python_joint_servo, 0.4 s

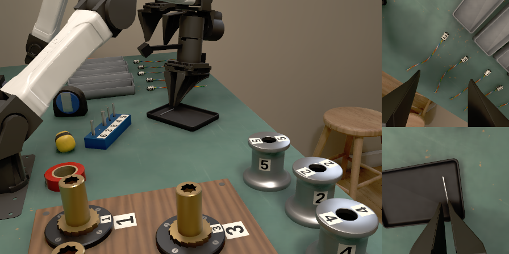R joints 36 57 45 90 91 -2, 388 -71 27, -16 -14 -98, -61 79 -1, 11. L joints 22 27 68 84 90 51, 389 133 134, 2 0 -100, -50 87 -1, 75. Camera 227 -897 329, 22 89 -40, 97 -25 -3
right.servo_j([0.621, 0.997, 0.780, 1.571, 1.590, -0.032])
right.gripper.move(0.011)
left.servo_j([0.378, 0.473, 1.183, 1.465, 1.576, 0.899])
left.gripper.move(0.075)

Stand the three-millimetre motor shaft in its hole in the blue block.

right.servo_j([0.626, 1.016, 0.791, 1.571, 1.590, -0.032])
